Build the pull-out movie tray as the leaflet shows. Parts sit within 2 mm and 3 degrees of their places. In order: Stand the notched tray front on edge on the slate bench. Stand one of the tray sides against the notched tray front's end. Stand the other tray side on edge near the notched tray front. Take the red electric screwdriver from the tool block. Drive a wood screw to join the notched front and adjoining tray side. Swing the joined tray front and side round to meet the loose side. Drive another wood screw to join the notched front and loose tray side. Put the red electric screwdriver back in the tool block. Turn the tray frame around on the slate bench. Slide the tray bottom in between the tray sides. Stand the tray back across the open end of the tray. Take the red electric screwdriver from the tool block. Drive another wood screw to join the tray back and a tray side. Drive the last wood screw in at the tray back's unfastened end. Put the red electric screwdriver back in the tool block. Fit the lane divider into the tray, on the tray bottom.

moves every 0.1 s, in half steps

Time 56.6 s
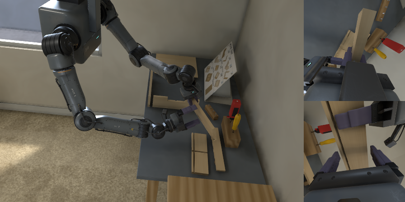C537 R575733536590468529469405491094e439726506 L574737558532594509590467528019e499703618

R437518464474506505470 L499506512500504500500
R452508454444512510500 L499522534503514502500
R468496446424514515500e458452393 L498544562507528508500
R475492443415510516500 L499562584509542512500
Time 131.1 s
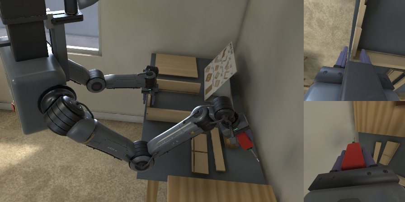C537 R607699460560579512421561497046e506714446 L517773604500600500600500494040e445711563

R524510518494492491500
R528516529491486488500
R531522541491482486500
R531528559489476482500
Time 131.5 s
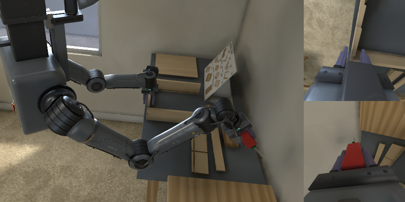C537 R614703466565575514427567485046e505715448 L517773604500600500600500494040e445711563

R524534571489472479500e479516517
R515538576490470477500e477522507
R504542581490466477500e476526499
R489550590491462476500e474530485
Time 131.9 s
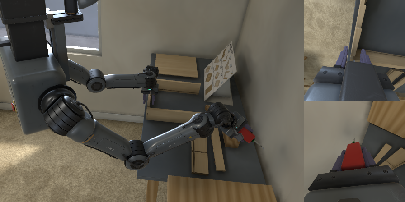C537 R617711480572566522441574467046e500719450 L517773604500600500600500494040e445711563

R474558601493458472500e472534464
R460566603496458472500e474532445
R448570598499456474500e477528435
R434572593501456476500e478522430
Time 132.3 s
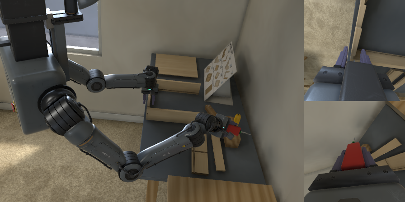C537 R609726505574551545475582448046e495726439 L517773604500600500600500494040e445711563

R419578589501456476500e475518431
R405582586504456475500e470516434
R392586579507454475500e469516441
R378586571508454476500e466516449
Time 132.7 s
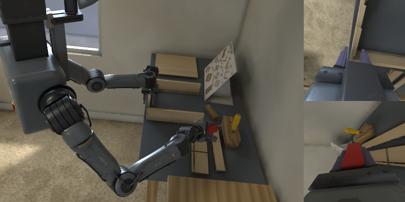C537 R589744524563537569508585447046e489730426 L517773604500600500600500494040e445711563

R370584559509456479500e464516458
R364582547510458480500e463514462
R362576536512460481500e465512466
R362570523512462484500e467510470
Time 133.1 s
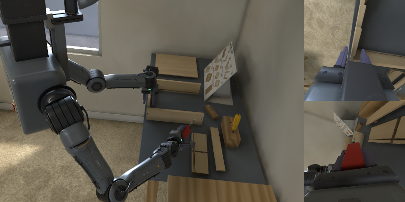C537 R560762534542522588536585461046e481733417 L517773604500600500600500494040e445711563

R365562513512464487500e472508474
R371552505511466488500e477504475
R381544498510470490500e480502477
R392536493510474493500e483502479 L502500501
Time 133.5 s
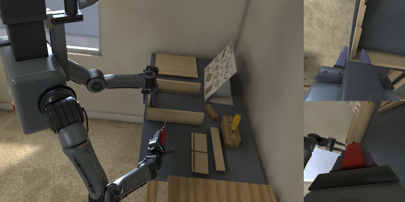C537 R531774536520512597552583480046e475734412 L517773604500600500600500494040e445711563

R407528490509478494500
R427520490506484495500
R450514492505488496500
R472506497504492498500
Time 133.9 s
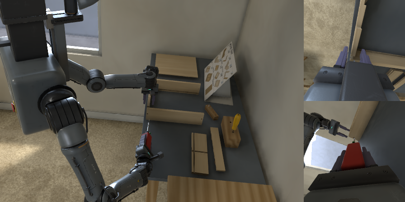C537 R515779534508506599556582490046e473734409 L517773604500600500600500494040e446711564

R491500498
hold
hold
L500514500
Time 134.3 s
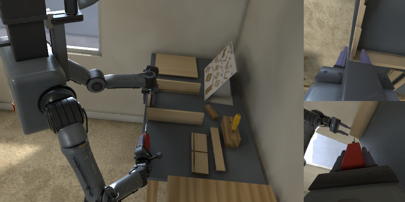C537 R513780533506505600557582492046e473734408 L517773604500600500600500494040e446711564

L502528501
L500546500498502499500
L503556500
L500562500
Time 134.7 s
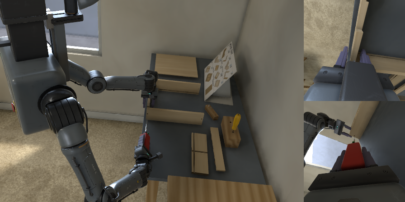C537 R513780533506505600557582492046e473734408 L517782604500600499600500493040e446711562

L502556501
L502542501
L502526501
L500512500
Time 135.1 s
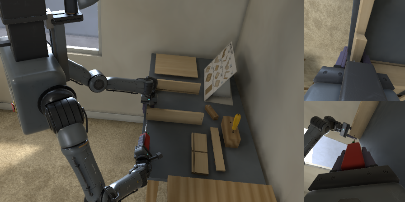C537 R513780533506505600557582492046e473734408 L517791604500600500600500493040e447710562

L500504500
hold
L500500500500500500460
hold
hold
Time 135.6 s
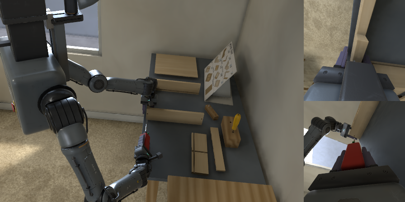C537 R513780533506505600557582492046e473734408 L517793604500600500600500493040e447710562

hold
hold
hold
hold
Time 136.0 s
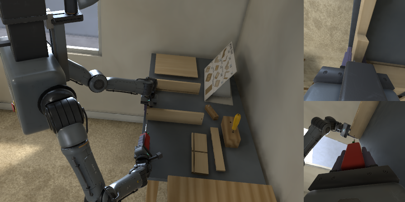C537 R513780533506505600557582492046e473734408 L517793604500600500600500493019e447710562

hold
hold
hold
R501500508 L501500498
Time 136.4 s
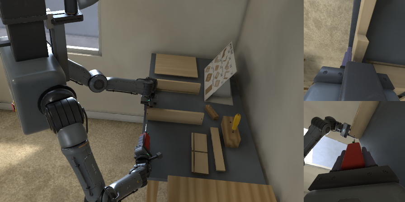C537 R513780533506505600557582492046e473734408 L517793604500600500600500493019e447710562

R501500516 L501500496
R501498528 L500500490
R502500534 L501500486500498500500
R503502535 L501500486
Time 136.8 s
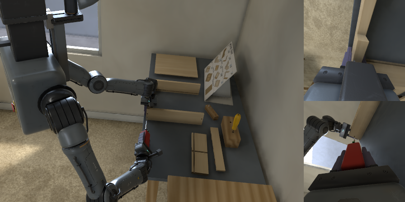C537 R513780540505505600557582493046e473735413 L517793602500600500600500494019e447711561

R503500532 L500500490
R500500523 L499500494
R500500513 L499500494
R501500506
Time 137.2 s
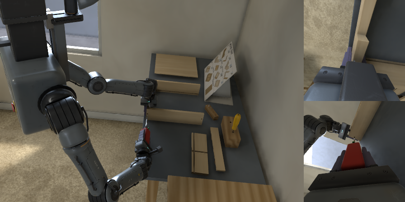C537 R513780544506505600557582492046e474736418 L517793601500600500600500494019e446712560

hold
hold
hold
hold
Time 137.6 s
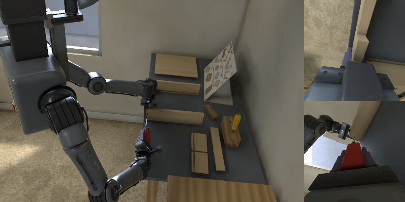C537 R513780544506505600557582492046e474736418 L517793600500600500600500494019e446712559

R502498501
R501496506
R500496510 L498500499501500498500
R502496511
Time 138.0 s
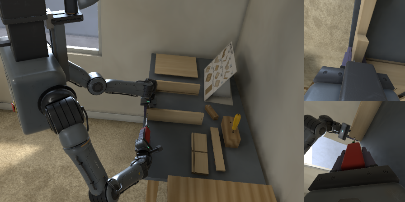C537 R513780546506505600557582492046e474736419 L516793600500600500600500494019e446712559

R502498511499500502500
R502498511
R500498510
R500500510
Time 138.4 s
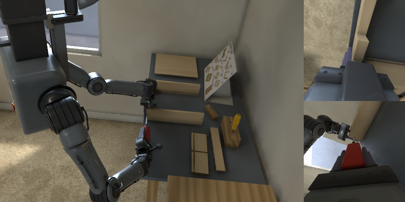C537 R513780548505506600556582492046e475737421 L516793600500600500600500494019e446712559

R502500511
R502498511
R502498511
R500498510
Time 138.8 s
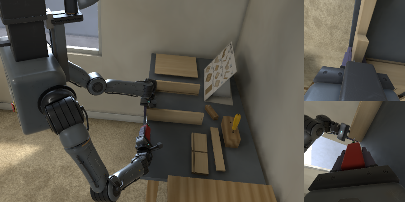C537 R514780550506506600556582492046e475737423 L516793600500600500600500494019e446712559

R500498507
R500498503503500500500
R500498503
hold
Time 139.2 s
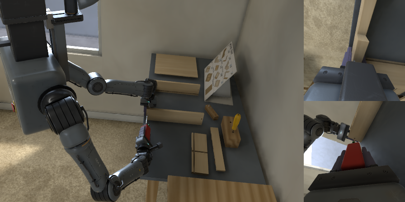C537 R514780551506506600557582492046e475737423 L516793600500600500600500494019e446712559

hold
R501498506
R502498511
R501498516
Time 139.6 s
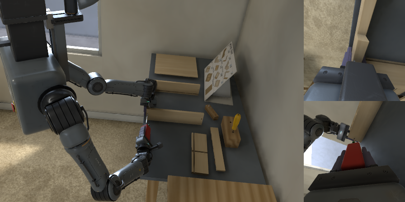C537 R514781551506506600557582492046e475737424 L516793601500600500600500494019e446712559

R500496520
R499496522
R501494521
R503494522
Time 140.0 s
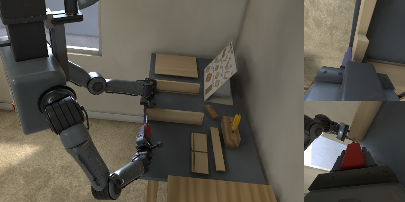C537 R514781553505506600557582492046e476737425 L516792602500600500600500494019e446712560

R502494524
hold
R502494524
L504500485
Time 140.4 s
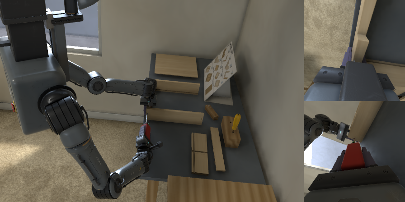C537 R514781553504506600557582493046e476737426 L516793602500600500600500495019e446712560

R502494524
R502494524
R502494524
R503494525
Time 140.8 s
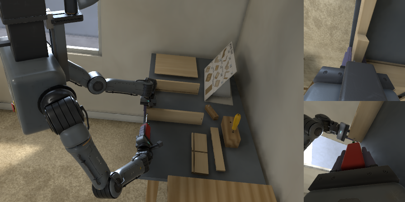C537 R514781554505506600557582493046e476737427 L516793602500600500600500495019e446712560

R503494525
hold
R501494526
hold
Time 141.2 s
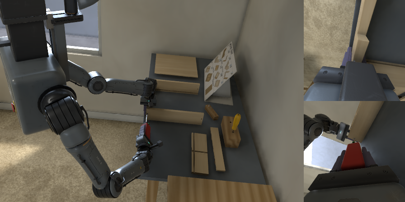C537 R514781554504505600557582493046e476737428 L516793603500600500600500495019e446712561

R502494527
hold
hold
R502494527
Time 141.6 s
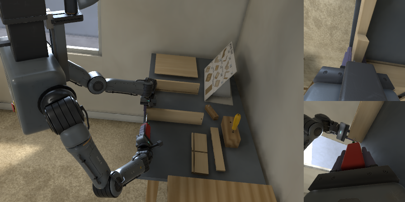C537 R514781555504505600557582493046e477737428 L516793603500600500600500495019e446712561

R502494527
hold
R502494527
hold
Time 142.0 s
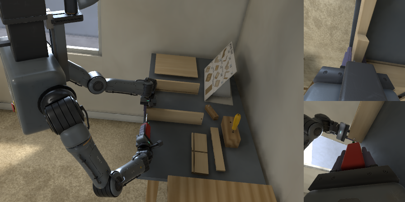C537 R514781555504505600557582493046e477737429 L516793603500600500600500495019e446712561

hold
hold
hold
hold
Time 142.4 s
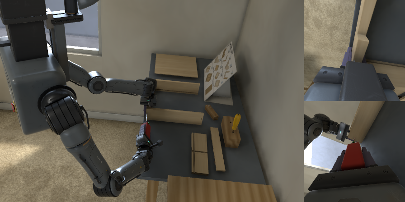C537 R514781556504505600557582493046e477737429 L516792603500600500600500495019e446712561

hold
hold
hold
hold
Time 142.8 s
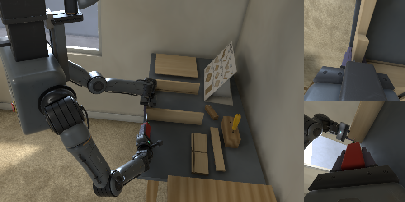C537 R514781556504505600557582493046e477737429 L516792603500600500600500495019e446712561

hold
R503494522
R502496527
R503496530
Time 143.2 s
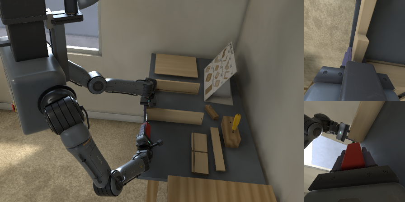C537 R514781556504505600558582494046e477737429 L516792603500600500600500495019e446712561

R501494531
hold
R503494530
R503494530
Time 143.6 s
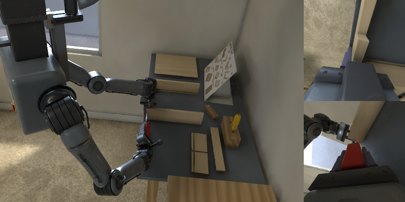C537 R514781557504505600558582494046e477737430 L516792603500600500600500495019e446711561

R503494530
R501494531
hold
R503494532
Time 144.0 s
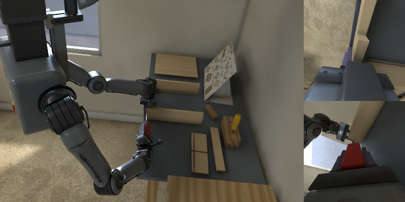C537 R514781557504505600558581494046e477737431 L516792603500600500600500494019e446711561

hold
hold
R503494532
hold
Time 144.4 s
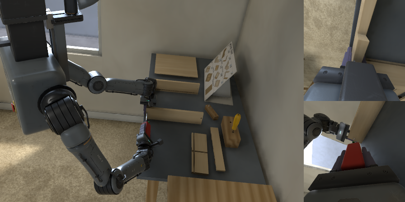C537 R514781558504505600558581494046e477737431 L516792603500600500600500494019e446711561

hold
R503494532
R503494532
hold
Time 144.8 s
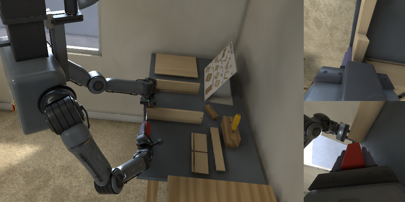C537 R514781558504505600558581494046e477737432 L516792603500600500600500494019e446711561

R503494532
R502494534
hold
R503494532
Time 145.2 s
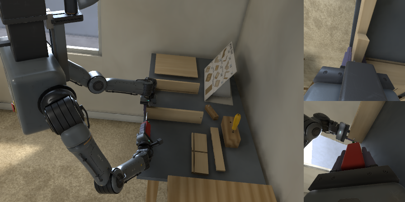C537 R514781559504505600558581494046e477737432 L516792603500600500600500494019e446711561

R503494532
hold
R502494534
hold
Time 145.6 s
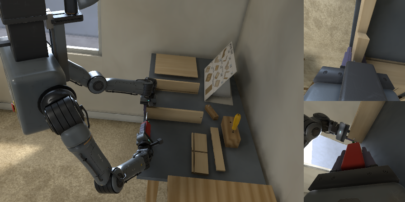C537 R514781559504505600558581494046e478737433 L516792603500600500600500494019e446711561

hold
hold
R501492518
R500492503
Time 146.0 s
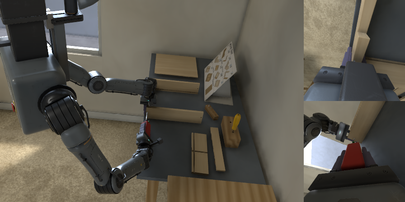C537 R514781559504506600558581493046e477737432 L516792603500600500600500495019e446711561

R499490479
R497490458
R497490448
R498496443 L501500498498502499521
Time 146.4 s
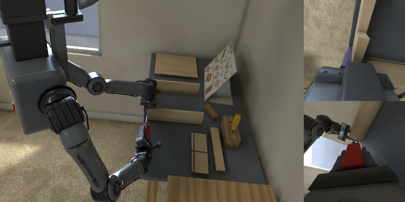C537 R513779549506506600556582492046e475737423 L516792601500600500600500495019e446712559

R498496456
R498498473
R500498490
R501498498 L502496501
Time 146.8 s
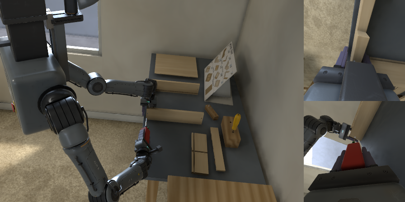C537 R513779544506506600556582492046e475736417 L516792600500600500600500494040e446712559

L502482501
L502464501
L499440502
R500498500 L499422502
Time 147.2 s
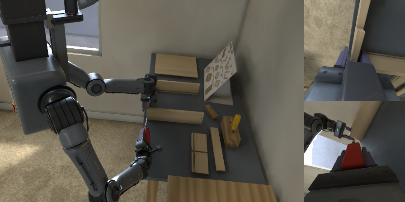C537 R513779544506506600557582492046e475736417 L516782600501600500600499494040e445713559

L500418503
L502424501
L502444501
L500466500
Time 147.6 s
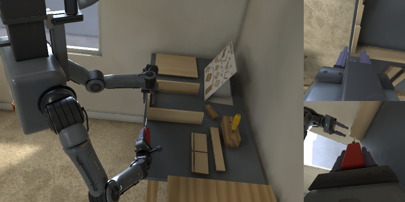C537 R513779544506506600557582492046e475736417 L517768600501600500600499494040e445712564

L498484499
hold
hold
hold
R509498502500502500500
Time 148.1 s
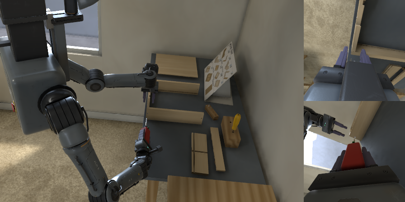C537 R513779544506506600556582492046e475736417 L516767600500600499600500494040e444712565

R527494501497504498500
R556490500495508496500e510498507
R586484495491514496500e513496512
R612478492488518496500e519492515
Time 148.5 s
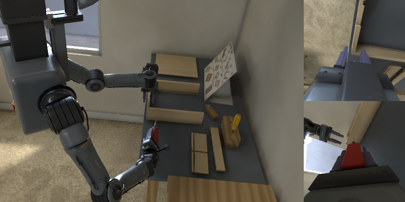C537 R528777544514511598558580483046e477735418 L516767600500600499600500494040e445712565

R638468484485524494500e526490515
R652458472482528494500e530488513
R659446460479530494500e534484511
R661438447476532495500e536480509
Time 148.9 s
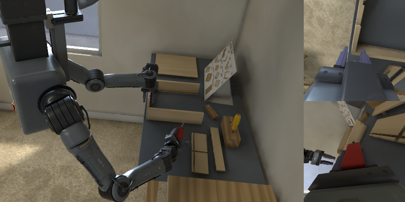C537 R561767537535524590555573459046e484732422 L516767600500600499600500494040e444712565

R656432433475534496500e536480509
R648424421474534498500e537478508
R638418411473534499500e538476509
R629412400472536501500e537474511
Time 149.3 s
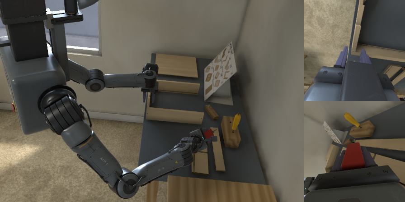C537 R593750518557541571541561432046e492727424 L516767600500600499600500494040e444712565

R615410392472536504500e537472511 L502498501
R598410384472534504500e538470513
R583410377472534507500e535470517
R568412374474532508500e534470518
